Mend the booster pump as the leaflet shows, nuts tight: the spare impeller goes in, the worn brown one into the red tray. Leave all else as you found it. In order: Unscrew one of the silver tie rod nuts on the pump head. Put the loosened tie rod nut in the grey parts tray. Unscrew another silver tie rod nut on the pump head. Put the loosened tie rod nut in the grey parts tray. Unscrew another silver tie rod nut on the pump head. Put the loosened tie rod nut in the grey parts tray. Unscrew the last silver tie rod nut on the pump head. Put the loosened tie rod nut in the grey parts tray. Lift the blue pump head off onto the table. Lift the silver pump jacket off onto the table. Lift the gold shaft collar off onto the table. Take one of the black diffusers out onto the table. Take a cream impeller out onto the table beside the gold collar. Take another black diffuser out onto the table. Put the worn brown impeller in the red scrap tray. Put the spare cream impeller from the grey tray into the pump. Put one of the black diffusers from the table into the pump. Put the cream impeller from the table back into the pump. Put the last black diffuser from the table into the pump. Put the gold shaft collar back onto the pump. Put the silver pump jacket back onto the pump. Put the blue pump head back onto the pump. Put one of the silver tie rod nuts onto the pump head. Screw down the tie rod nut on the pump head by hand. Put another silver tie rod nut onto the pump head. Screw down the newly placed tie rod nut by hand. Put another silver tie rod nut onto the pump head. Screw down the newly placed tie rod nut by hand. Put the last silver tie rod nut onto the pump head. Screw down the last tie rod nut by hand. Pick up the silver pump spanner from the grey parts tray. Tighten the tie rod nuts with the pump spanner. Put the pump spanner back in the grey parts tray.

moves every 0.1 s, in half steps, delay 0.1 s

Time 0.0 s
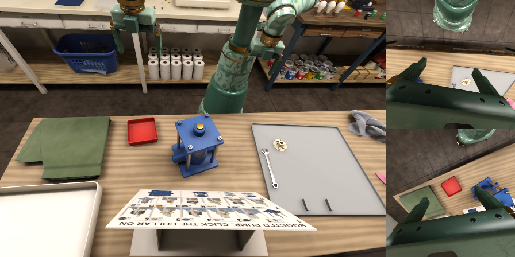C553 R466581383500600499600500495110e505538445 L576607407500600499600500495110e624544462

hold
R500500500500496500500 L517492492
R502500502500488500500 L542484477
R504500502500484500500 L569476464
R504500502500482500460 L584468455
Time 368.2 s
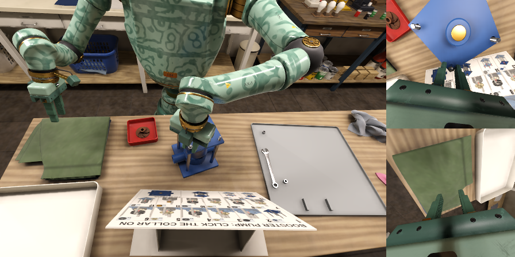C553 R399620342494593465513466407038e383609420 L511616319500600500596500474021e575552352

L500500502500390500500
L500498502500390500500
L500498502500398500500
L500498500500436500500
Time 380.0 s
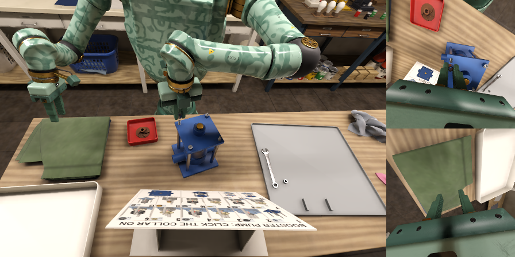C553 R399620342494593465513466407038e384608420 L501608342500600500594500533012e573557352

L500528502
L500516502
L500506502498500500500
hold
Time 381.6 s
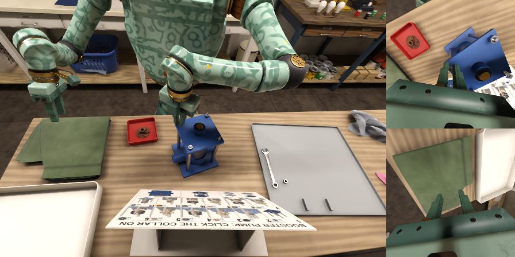C553 R400620342494593465513466407038e383609420 L501615342500600499578499437012e572569354

L496504502500612502500e493538511
L496504502500612502500
L496504502500612502500e489540513
L496504502502612502500
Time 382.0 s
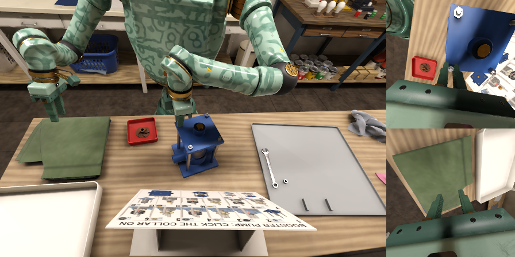C553 R400620342494593465513466407038e384608420 L501615342500600499508499400012e570576356

L496504504502612502500e487540513
L496504504500612502500
L496504504500610502500e493522507
L496504504502612502500e498508502
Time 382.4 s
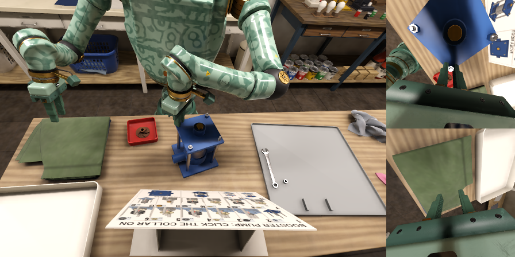C553 R400620342494593465513466407038e384608420 L501615342500600499434500425012e568581358

L498504504502612502500e500504502
L498504504502612502500e500506504
L498504504502610500500e500506502
L498504504502612500500e500506502
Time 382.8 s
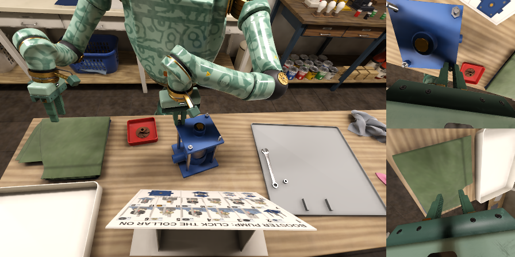C553 R400620342494593465513466407038e384608420 L501615342500600499400500495012e569581358

L500504504502612502500e500506504
L500504504502612502500e500506504
L500504502502612500500e500502502
L500504502502612500500e500502500
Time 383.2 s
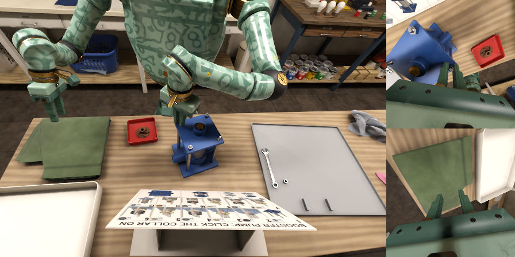C553 R399620342494593465513466407038e384608420 L501615342500600499428501569012e569582358

L500504502502610500500e500504502
L500504500502612500500e500504502
L500504500502604500500
L500504500500568500500
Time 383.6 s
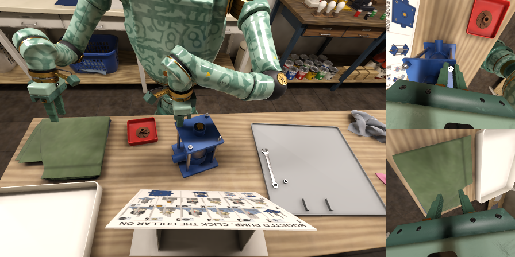C553 R400620342494593465513466407038e384608420 L501615342500600499499501600012e568582358

hold
hold
hold
L500504500502500500514
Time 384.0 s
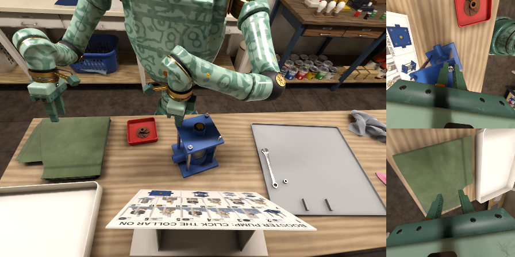C553 R400620342494593465513466407038e384608420 L501615342500600499519501598012e568583359

L500504500502500500509
hold
hold
L502498502498476500500
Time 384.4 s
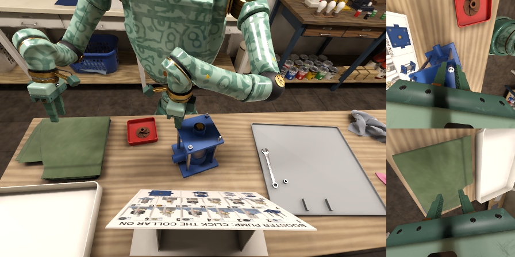C553 R399620342494593465513466407038e384608420 L501616342500600500519500598021e568584359

L500498502498434500500
L500498500500402500500
L500500500500392500500e511470489
L500500500500390500500
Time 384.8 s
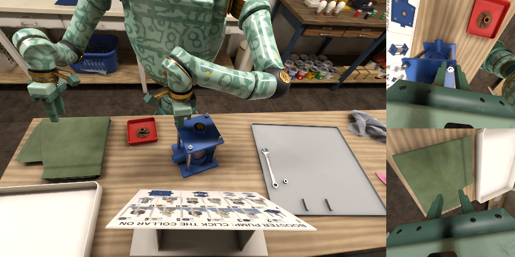C553 R399620342494593465513466407038e384608420 L501616342500600500459500591021e570578357

L500498502500390500500
L500496502500390500500e507470491
L500498502500390500500
L500498502500390500500
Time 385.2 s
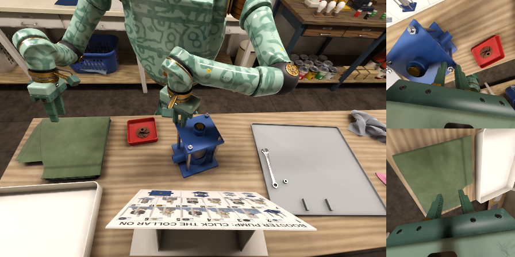C553 R399620342494593465513466407038e383608420 L501616342500600500406500533021e572572355

L500498500500390498500
L500498500500390498500e503472494
L500500500500390500500
L502500502500390500500
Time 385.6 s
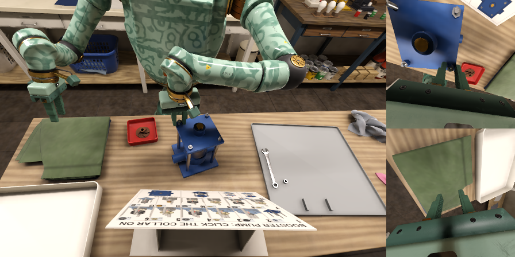C553 R399620342494593465513466407038e383608420 L501616342500600500411500455021e572565353

L502498502500390500500
L500498502500390500500
L498498502500390500500e500474496
L500498502500390500500
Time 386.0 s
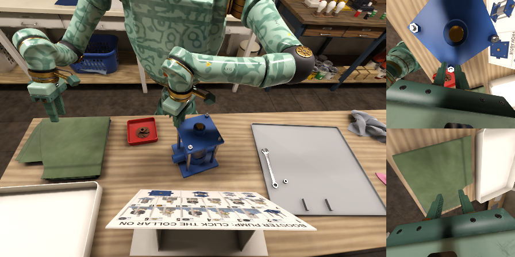C553 R399620342494593465513466407038e384608420 L501616342500600500470500405021e573559352

L500498500500390500500
L500498500500392500500
L500498502500390500500
L500498502500390500500e498478498
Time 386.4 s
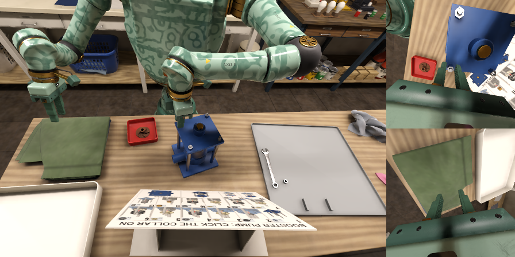C553 R399620342494593465513466407038e384608420 L501615342500600499548499412021e573552352

L500498502500390500500
L500498500502390500500
L500498500500390500500
L500498502500390500500
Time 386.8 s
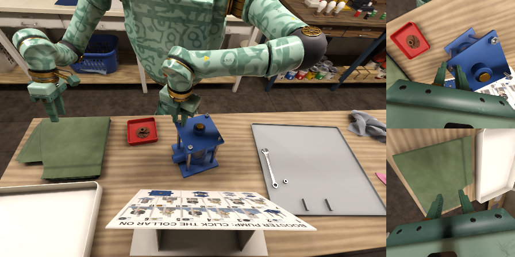C553 R399620342494593465513466407038e384608420 L501615342500600500597500474021e572547351

L500498502500390500500
L500498500500416500500
L500498500500458500500
hold
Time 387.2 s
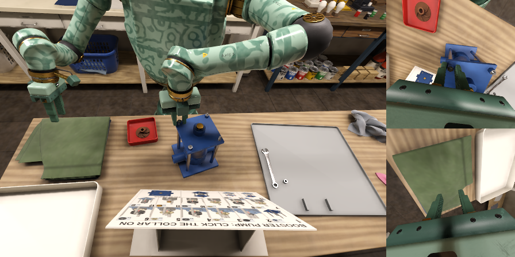C553 R399620342494593465513466407038e384608420 L501615343500600500595500532021e570542351

hold
L500500500500500500479
hold
hold
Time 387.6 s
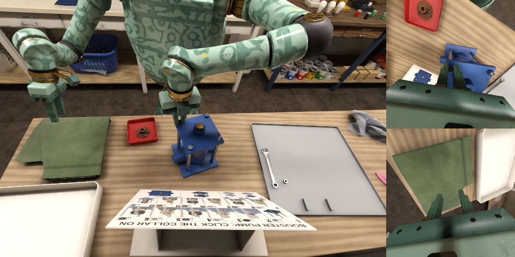C553 R399620342494593465513466407038e384608420 L501615343500600500594500533012e570542351

hold
L500500502500526500500
L500500502500568500500
L500500502500598500500
L500500502500608500500
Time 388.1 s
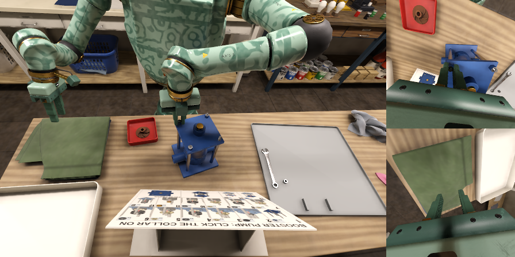C553 R399620342494593465513466407038e384608420 L501615343500600500600500502012e571545351

L500500500500610500500e506536501
L498500500502610500500
L498500500502610500500
L498500500500610502500
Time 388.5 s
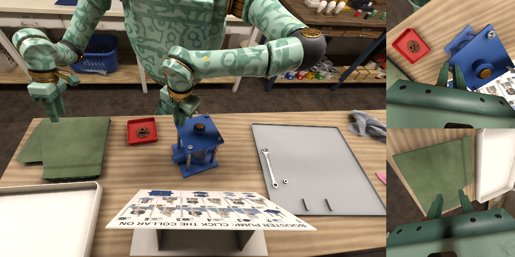C553 R400620342494593465513466407038e384608420 L501615342500600500571500429012e572551352

L498500502500610502500
L498500502500610502500
L498500502500610502500e500534504
L498500502500610500500
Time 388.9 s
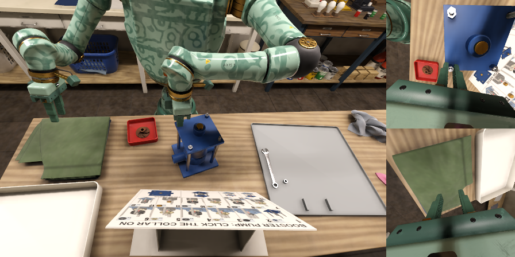C553 R400620342494593465513466407038e384608420 L501615342500600500498500400012e573557352

L498500502500610500500
L498500502502610502500
L498500502502610502500e496536504
L498500502500610500500
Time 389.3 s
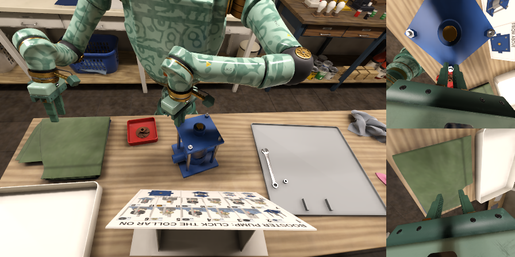C553 R399620342494593465513466407038e384608420 L501615342500600500427500432012e573564353

L498500502500610502500
L498500502500610502500
L498500502500610502500
L498500502500610502500e493536509
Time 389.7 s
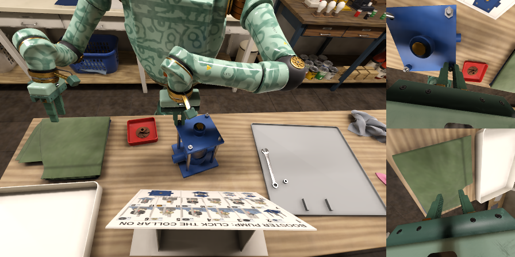C553 R399620342494593465513466407038e383608420 L501615342500600500400500506012e572569354

L498502502500610502500
L498502502500610502500
L498502502502610502500
L498502502502610500500e491538513
